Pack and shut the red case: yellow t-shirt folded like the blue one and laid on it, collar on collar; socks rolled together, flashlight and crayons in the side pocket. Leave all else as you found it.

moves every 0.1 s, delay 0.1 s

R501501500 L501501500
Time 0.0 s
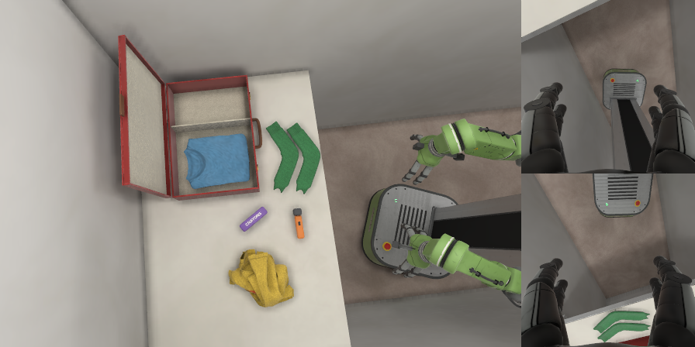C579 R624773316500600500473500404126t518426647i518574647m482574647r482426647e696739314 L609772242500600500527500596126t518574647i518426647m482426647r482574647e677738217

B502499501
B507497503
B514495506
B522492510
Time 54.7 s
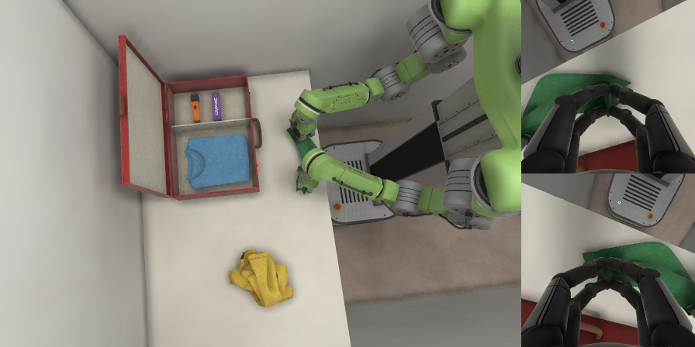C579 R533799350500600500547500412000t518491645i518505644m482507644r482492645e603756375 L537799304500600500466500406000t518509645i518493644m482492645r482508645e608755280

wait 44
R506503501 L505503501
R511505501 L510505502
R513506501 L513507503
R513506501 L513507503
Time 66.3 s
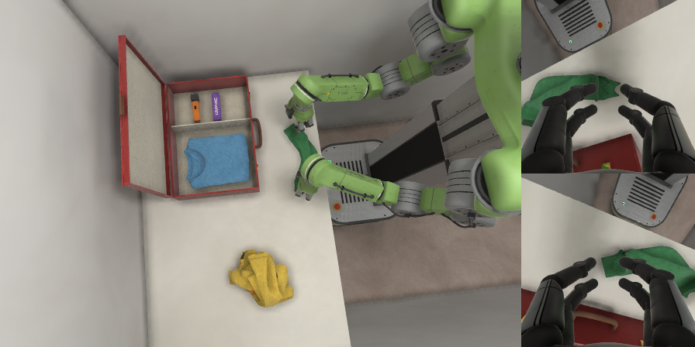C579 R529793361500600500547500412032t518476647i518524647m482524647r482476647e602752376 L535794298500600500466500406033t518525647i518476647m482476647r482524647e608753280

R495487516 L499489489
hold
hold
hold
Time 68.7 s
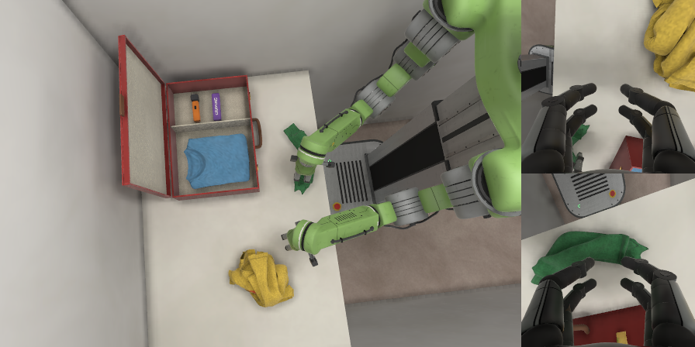C579 R533797313500600500482500402037t518474647i518527647m482527647r482473647e588757361 L527787252500600501405501468034t518525647i518475647m482475647r482525647e599741273

R502513488500503500500 L497500489500508501500
R502514490499503500500
R503514491499503500500 L501501501499501500500
R502513493499503500500
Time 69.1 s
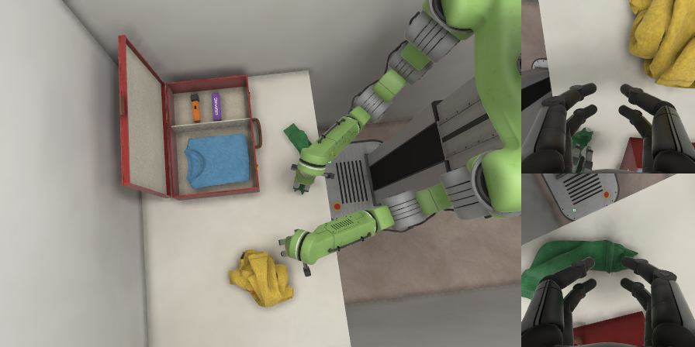C579 R534802306500600501475501403037t518474647i518527647m482527647r482473647e587759359 L525787246500600501402500480034t518525647i518475647m482475647r482525647e597739271

R502512495
R501510497
R501509499
R501508500
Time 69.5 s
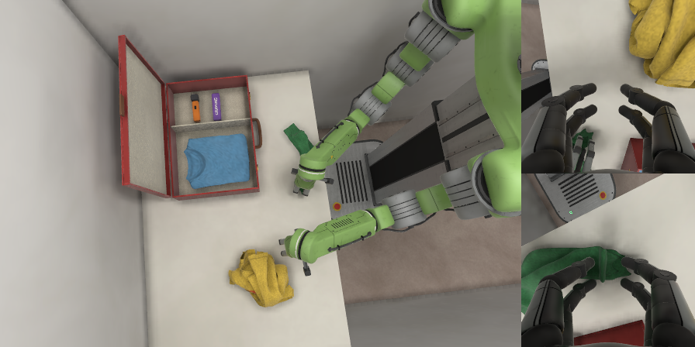C579 R534807304501600500473500404037t518474647i518527647m482527647r482473647e587761358 L525787247500600500402500481034t518525647i518475647m482475647r482525647e597739271

R500508501500500501500 L501500501
R501508501
R501505501
hold
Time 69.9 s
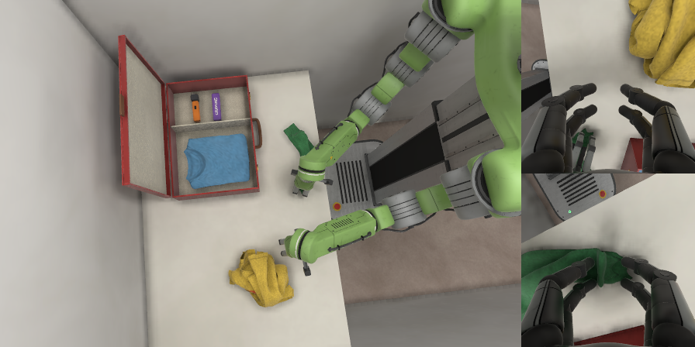C579 R534810304500600500473500404037t518474647i518527647m482527647r482473647e587761358 L525787247500600500402500481034t518525647i518475647m482475647r482525647e597739272

hold
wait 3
L501500502
Rt500499500
Rt500499500
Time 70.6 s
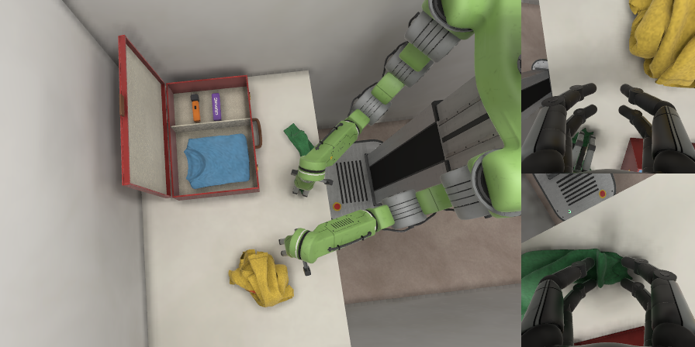C579 R534810304500600500473500404037t518474647i518527647m482527647r482474647e587762358 L525787247500600500402500481034t518525647i518475647m482475647r482525647e597739272

Rt500499499r500499499
hold
R501502501
R501503501
R500504501r500500501
R500504501t500502500i500494499m500494499r500504500
Rt500507499i500488497m500488497r500510498
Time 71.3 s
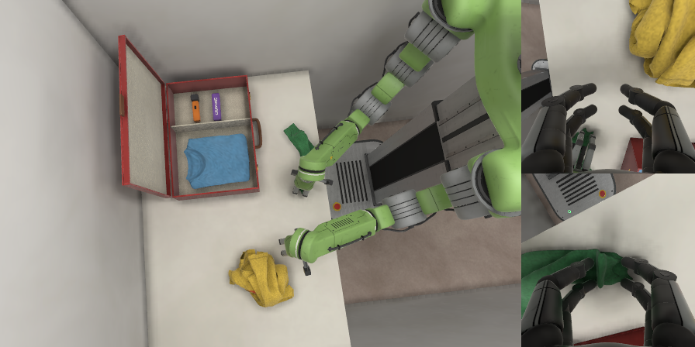C579 R534810304500600500473500404037t518473646i518527647m482527647r482473646e587762358 L525787247500600500402500481034t518525647i518475647m482475647r482525647e597739272

Rt500512497i500481494m500481494r500517495
Rt500516495i500477491m500477491r500522492
Rt500510498i500486496m500486496r500514496
Rt500503500i500497500m500497500r500504500
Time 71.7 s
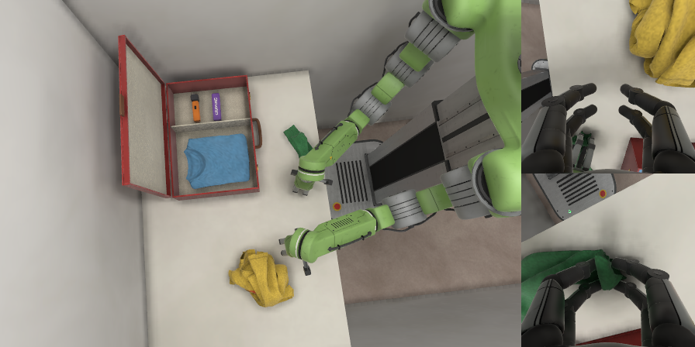C579 R534811304500600501473501404009t519484643i518509641m482509641r482488642e587762358 L525787247500600500402500481034t518525647i518475647m482475647r482525647e597739272

Rt500500502i500502502m500501502r500500502
Rt500499502i500502502m500502502r500499502
Rt500496502i500507503m500506503r500495502
Rt500492502i500512503m500511503r500490503
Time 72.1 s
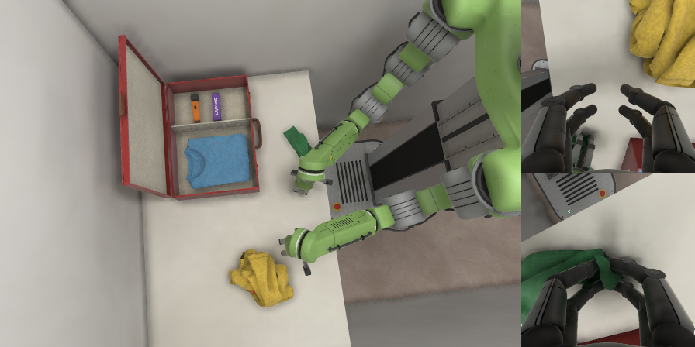C579 R534811304500600500473500404006t519486644i518509643m482509643r482489643e587762358 L525787247500600500402500481034t518525647i518475647m482475647r482525647e597739272

Rt500491503i500513503m500512503r500489503
Rt500491503i500509502r500490503
Rt500492502r500491502
Rt500493502r500493501
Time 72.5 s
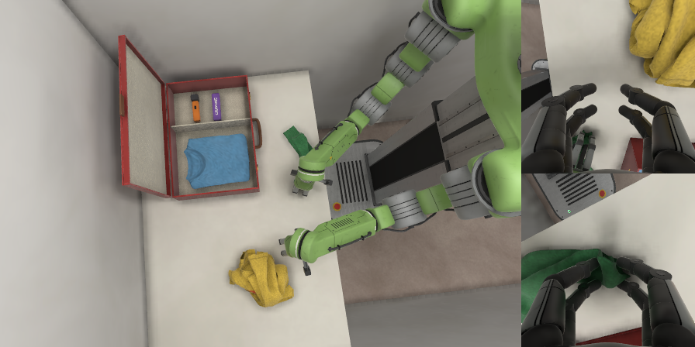C579 R534810304500600500473500404024t519481646i518521646m482520646r482481646e587762358 L525787247500600500402500481034t518525647i518475647m482475647r482525647e597739272

Rt500498501i500499500m500499500r500498501
Rt500506499i500492498m500491498r500509498
Rt500512496i500483494m500482494r500519494
Rt500517494i500477490m500477490r500524490
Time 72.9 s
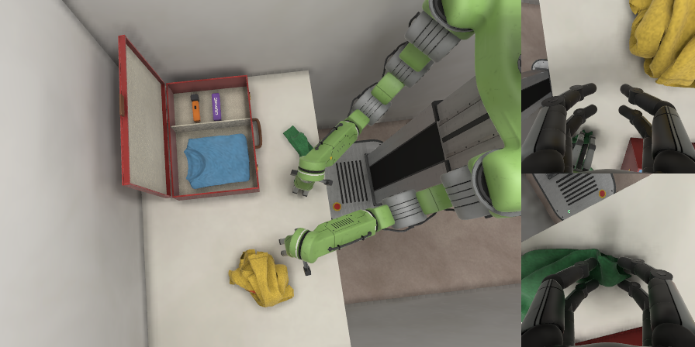C579 R534810304500600500473500404026t519479646i518520646m482520646r482479646e587762358 L525787247500600500402500481034t518525647i518475647m482475647r482525647e597739272

Rt500510497i500487495m500487495r500514495
R501502500t500503500i500497500m500496499r500505499
Rt500496503i500506504m500504503r500496503
Rm500505502
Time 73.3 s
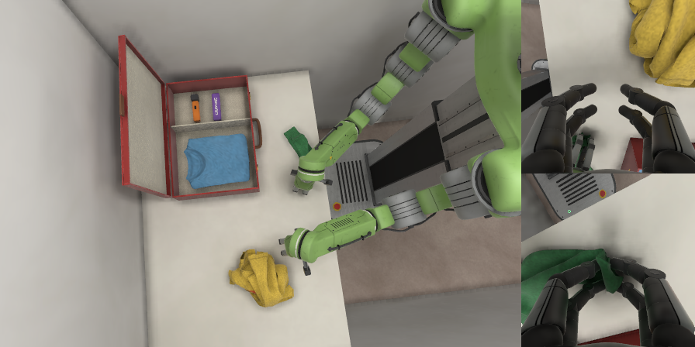C579 R534811304500600500473500404005t519489643i518509643m482509643r482490643e587762358 L525787247500600500402500481034t518525647i518475647m482475647r482525647e597739272

Rt500495502i500506502m500506502r500494502
Rt500494502i500506501m500507502r500493502
Rt500494502i500505501r500493502
Rt500493502i500505501m500504501r500494502
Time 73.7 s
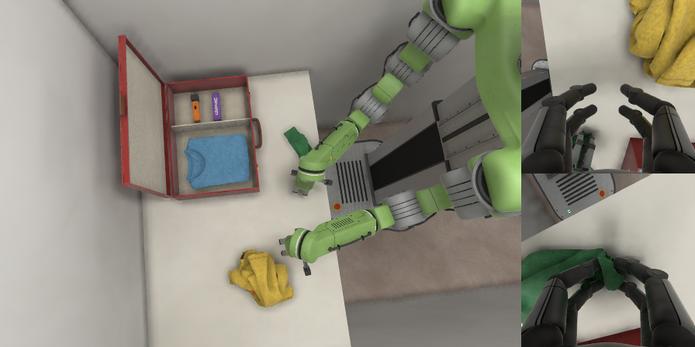C579 R534811304500600500473500404014t518486645i518516646m482516646r482485645e587762358 L525787247500600500402500481034t518525647i518475647m482475647r482525647e597739272

Rt500493502r500494502
Rt500499501i500497499m500497499r500501500
Rt500507498i500488496m500488496r500510497
Rt500513496i500480492m500480492r500519493
Rt500514494i500479490m500479490r500521490
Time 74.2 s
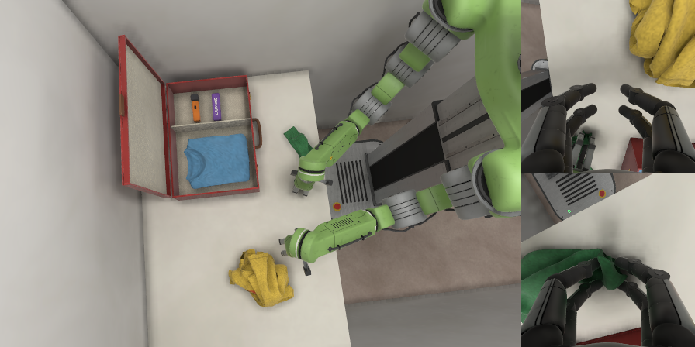C579 R534811304500600500473500404015t518485645i518515645m482515645r482485645e587762358 L525787247500600500402500481034t518525647i518475647m482475647r482525647e597739272

Rt500511496i500483493m500483492r500517492
Rt500506498i500491497m500490496r500510496
Rt500510496i500485494m500485493r500515493
Rt500511495i500484492m500483492r500517492
Ri500483492r500518492
Rt500512495
Rm500483492
Rm500482492r500518491
hold
Ri500482492
hold
Rt500512495r500519491
hold
Ri500482491
Rm500481491
Rt500513495
hold
R501504501t500513494
Ri500481491r500520490
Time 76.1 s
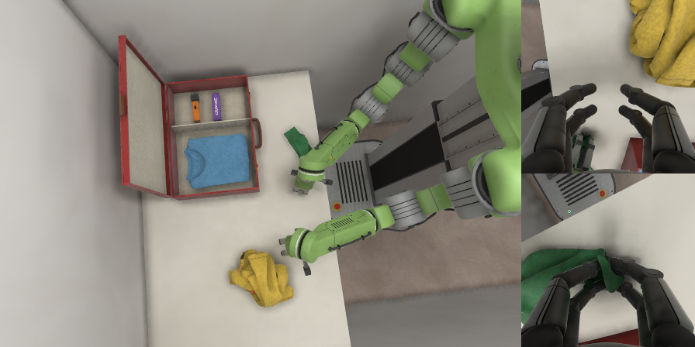C579 R534811304500600500473500404002t519490645i518509644m482508644r482491645e587762358 L525787247500600500402500481034t518525647i518475647m482475647r482525647e597739272

Rt500513494
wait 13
R501499502497500501500
R502494503495499501500
R502490504494499502500
R502489504494499502500i500481490
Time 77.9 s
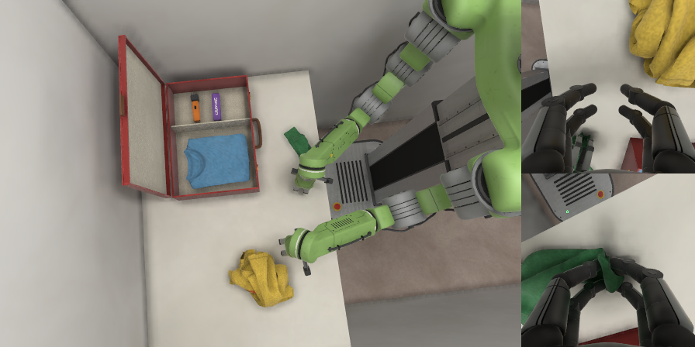C579 R534810304500600497473497404002t519490645i518509645m482508644r482491645e588762360 L525787247500600500402500481034t518525647i518475647m482475647r482525647e597739272

R502490506492499502500m500480490
R502492508490499503500
R502494509488499503500
R502495509488499503500
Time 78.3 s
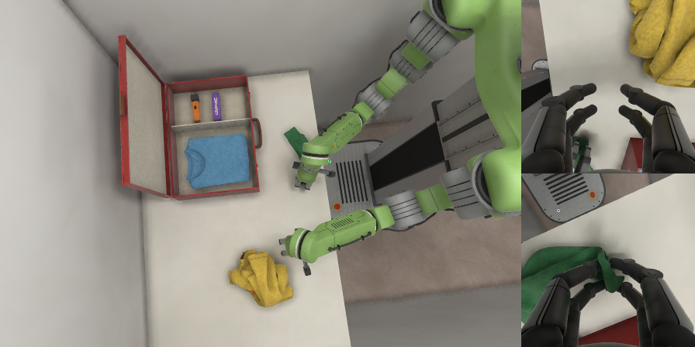C579 R535805306496599485475485404002t519490645i518509645m482508644r482491645e592764365 L525787247500600500402500481034t518525647i518475647m482475647r482525647e597739272

R502495509488499503500
R502495509489499503500
R503497509489499503500t500513494
R503499508489499503500
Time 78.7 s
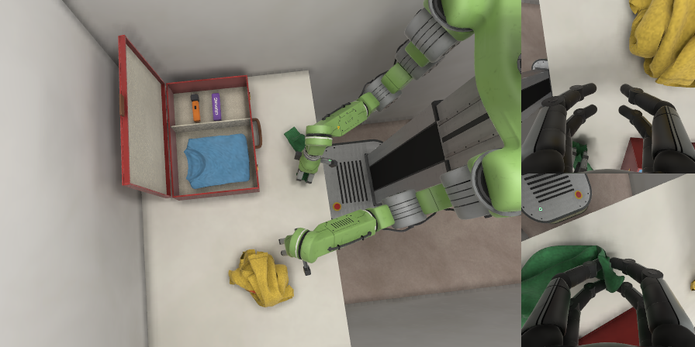C579 R535802309493595469477468408002t519490645i518509645m482508645r482491644e599766372 L525787247500600500402500481034t518525647i518475647m482475647r482525647e597739272

R502501507491499502500i500480490r500520490
R501501505493499502500t500513494
R501503504495499501500e507505504 Le499498500
R501502504496500501500
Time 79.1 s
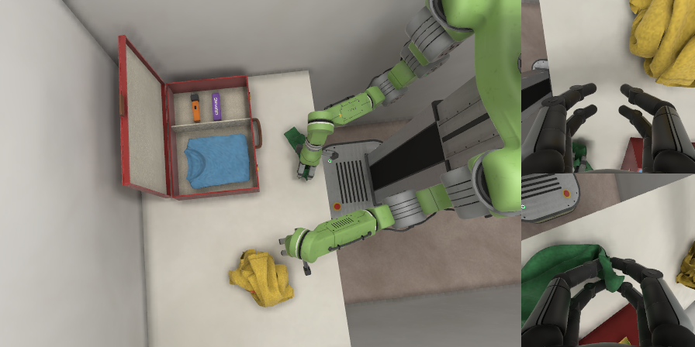C579 R536802311490590457480456413002t519491645i518509645m482509645r482491644e606767377 L525787247500600500402500481034t518525647i518475647m482475647r482525647e597739272

R502499504496500501500
R502497502
Rt500513494
hold
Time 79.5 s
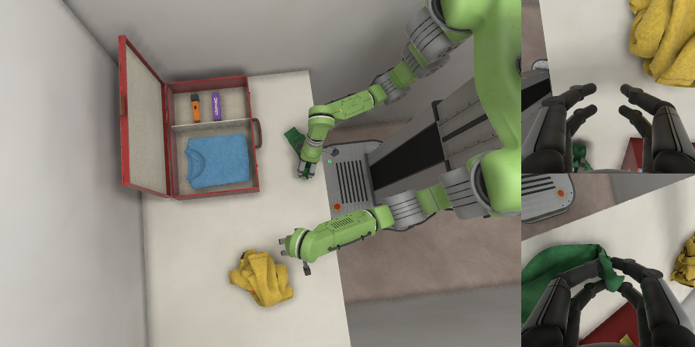C579 R536801313490587452481451415002t519491645i518510645m482509645r482491644e608768378 L525787247500600500402500481034t518525647i518475647m482475647r482525647e597739272

hold
R501501501499500500500i500479489
hold
hold
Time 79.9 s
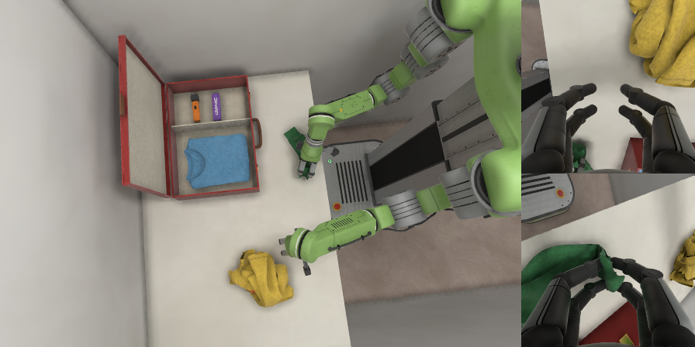C579 R536801313489587451481450415002t519491645i518510645m482509645r482491644e608769378 L525787247500600500402500481034t518525647i518475647m482475647r482525647e597739272

Re498502499
hold
R500500500
R500500500e499500499
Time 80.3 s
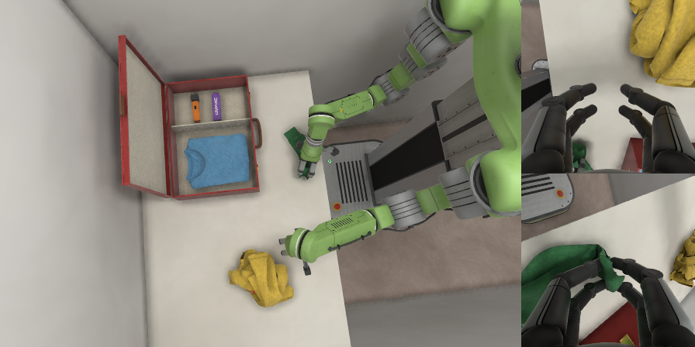C579 R536801313490587451481450415002t519491645i518510645m482509645r482491644e608770378 L525787247500600500402500481034t518525647i518475647m482475647r482525647e597739272

Re499500500
Re499502500
hold
hold
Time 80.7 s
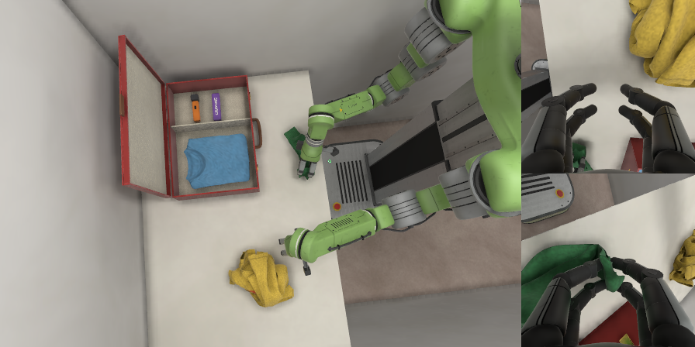C579 R536801313490587451481450415002t519491645i518510645m482509645r482491644e608770378 L525787247500600500402500481034t518525647i518475647m482475647r482525647e597739272

hold
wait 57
R502502505502499500500
R503503509504499500500
R503504511504499499500
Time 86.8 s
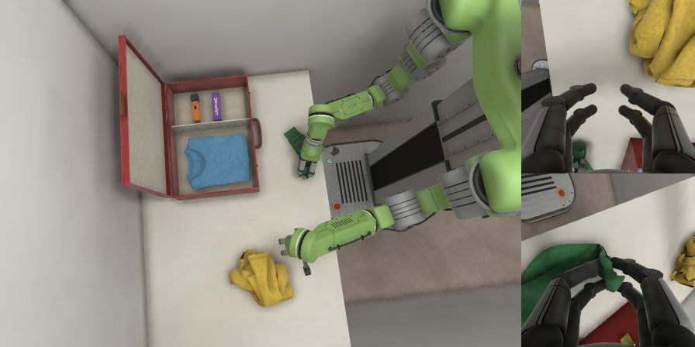C579 R536801314490588453482452414002t519491645i518510645m482509645r482491644e608770378 L525787247500600500402500481034t518525647i518475647m482475647r482525647e597739272

R503504511504499499500
R503505509r500520490
R503506507
R502507506
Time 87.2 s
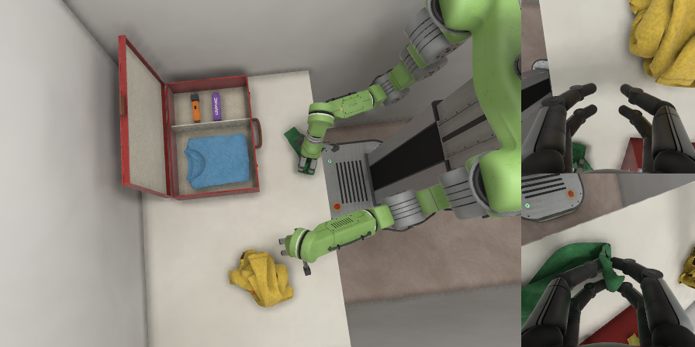C579 R537803318491590457482456412002t519491645i518510645m482509645r482491644e608770378 L525787247500600500402500481034t518525647i518475647m482475647r482525647e597739272

R502507506
R502507506
R502507506
hold
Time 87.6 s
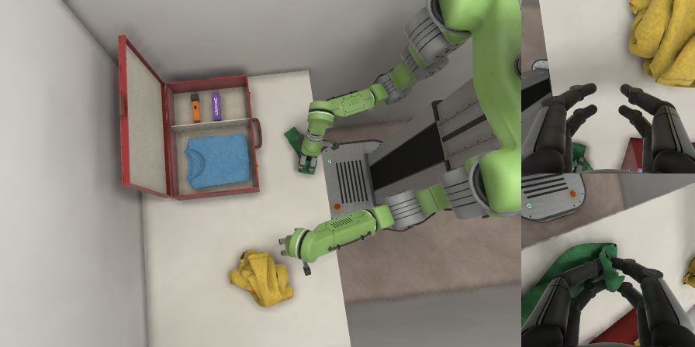C579 R538806320491590457482456412002t519491645i518510645m482509645r482491644e610770379 L525787247500600500402500481034t518525647i518475647m482475647r482525647e597739272

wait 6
Rt500512495i500481491m500482491r500518492
Rt500505498i500490496m500491496r500509497
Rt500496501i500503500m500504501r500496501
R501500500t500493502i500507501m500508502r500492502
Rt500492502i500507501m500508502r500491502
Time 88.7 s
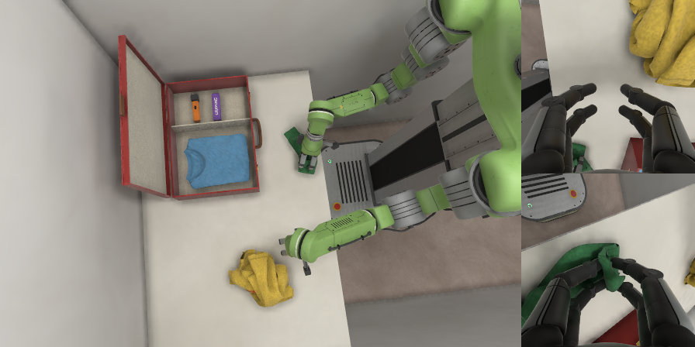C579 R538806321491590457482456412006t519489645i518511646m482510645r482490645e611770379 L525787247500600500402500481034t518525647i518475647m482475647r482525647e597739272

Ri500506501m500506501
Rt500498500i500502500m500502500r500498500
hold
Rt500498500i500502500m500502500r500498500
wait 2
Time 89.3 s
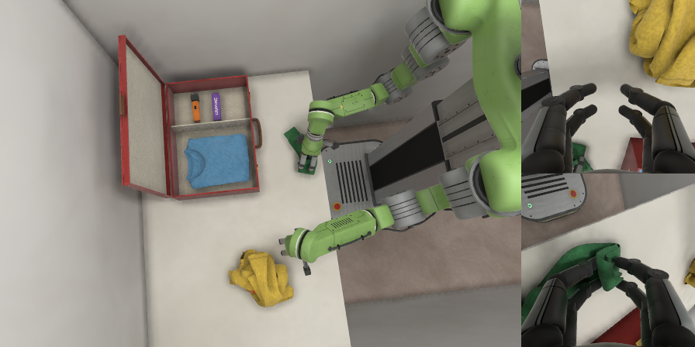C579 R538806321491590457482456412018t519482647i518517646m482517647r482483647e611770379 L525787247500600500402500481034t518525647i518475647m482475647r482525647e597739272

hold
R501500501t500497500i500504500m500504500r500496500
Ri500503500
Rm500503500r500497500
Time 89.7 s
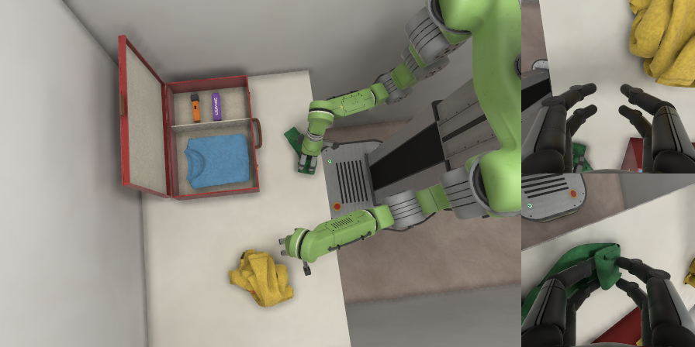C579 R538806321491590457482456412023t519480647i518519647m482519647r482481647e611770379 L525787247500600500402500481034t518525647i518475647m482475647r482525647e597739272

Ri500501500
Rt500497500i500503500m500503500r500497500
R500500500
Ri500503500
hold
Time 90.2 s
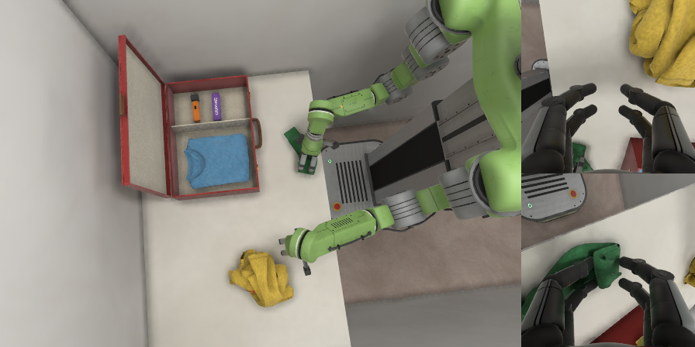C579 R538806321491590457482456412032t519476647i518524647m482524647r482476647e611770379 L525787247500600500402500481034t518525647i518475647m482475647r482525647e597739272

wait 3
R502500505502500500500t500499500i500501500m500501500r500499500
R503499509504500500500t500498500i500502500m500502500r500498500
R503498512505501499500
R503498511505500499500t500498500m500502500
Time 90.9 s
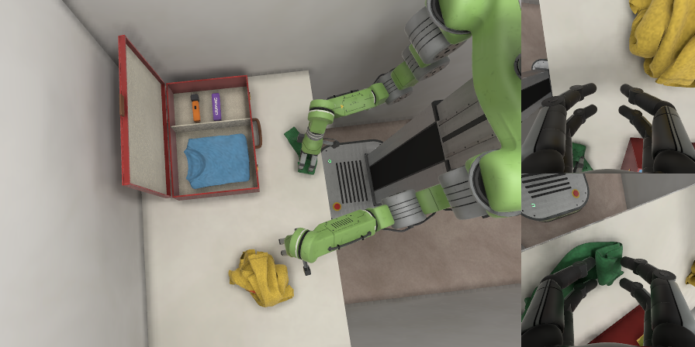C579 R538805323491591459482458411035t519474647i518526647m482526647r482474647e611770379 L525787247500600500402500481034t518525647i518475647m482475647r482525647e597739272

R502493507509499498500i500501500r500499500
R502487504513498498500i500501500r500499500
R501483501514498498500m500501500
R501484499514498498500
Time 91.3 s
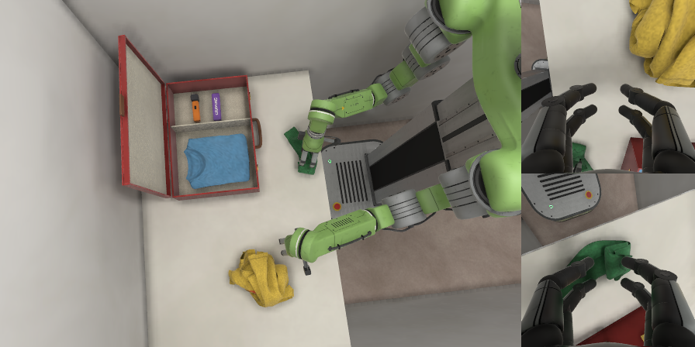C579 R539802326494595470482470406039t519473647i518527647m482527647r482473647e608769377 L525787247500600500402500481034t518525647i518475647m482475647r482525647e597739272

R499489492515498497500
R497494484516498497500
R496496480516498497500
R497496479516498497500
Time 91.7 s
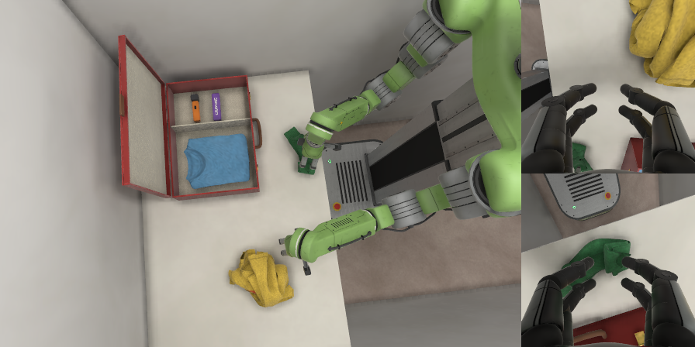C579 R538797324498600491484491402039t519472647i518528647m482528647r482472647e597765371 L525787247500600500402500481034t518525647i518475647m482475647r482525647e597739272

R497497480516498497500
R497497482514499498500
R499498490509499499500
R501500497
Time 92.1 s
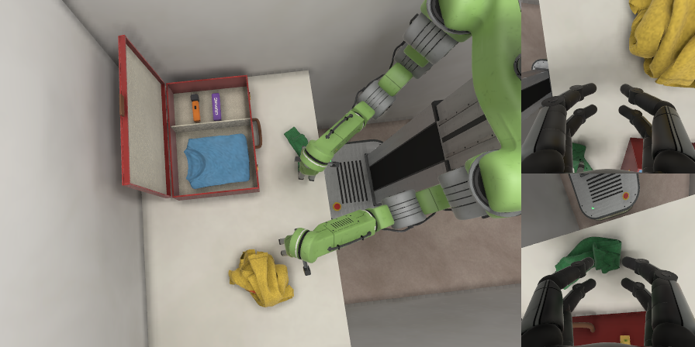C579 R537795316502599514486514402039t519472647i518528647m482528647r482473647e588754360 L525787247500600500402500481034t518525647i518475647m482475647r482525647e597739272

hold
hold
hold
hold
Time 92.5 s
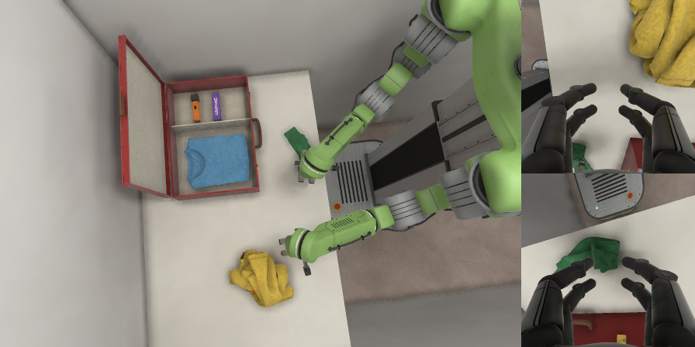C579 R537795315502599517487517402039t519472647i518528647m482528647r482472647e588752358 L525787247500600500402500481034t518525647i518475647m482475647r482525647e597739272

hold
R500502501
hold
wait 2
R502507500501501500500t500503499i500497499m500496499r500504499e501498500
